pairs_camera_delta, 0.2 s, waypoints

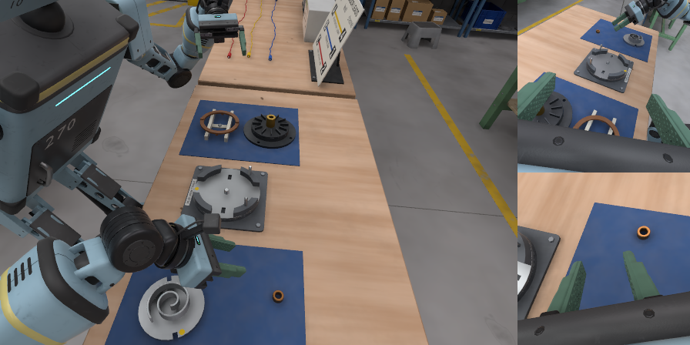R -49 160 587, 62 33 71, 39 66 -64, 46. L -102 -337 875, 16 90 -39, -98 11 -15, 110. Camera 606, 6 -72 -70

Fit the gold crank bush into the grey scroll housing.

R: position x=+20 y=+8 z=-6 rotation rx=+0.3 ry=-0.3 rz=-0.4 | L: position x=+0 y=+0 z=+0
